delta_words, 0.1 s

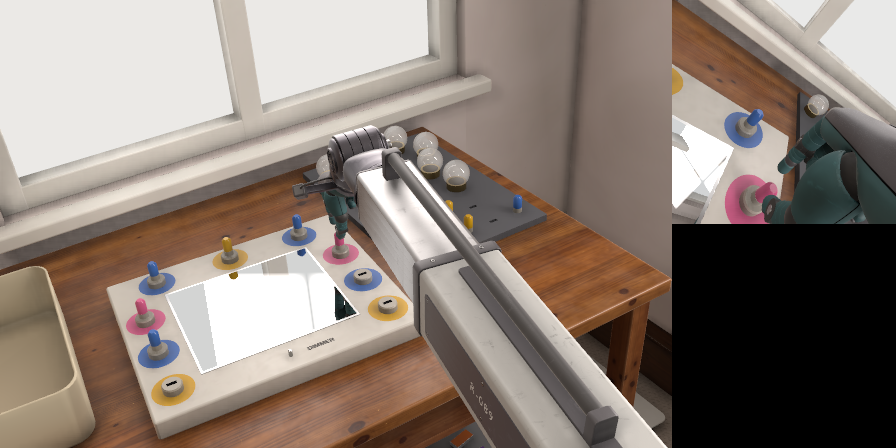R -64 690 1071, -2 100 7, -25 -7 96, 6, tips 15 31 122, 16 71 123, 7 32 74, -8 29 67, -17 31 60. Base. Camera 1566, -5 54 84, 100 10 0

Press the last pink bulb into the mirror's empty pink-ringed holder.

R left 2 up 7 away 18 open 7t500495500i499501500m499503510r499501507l500501508
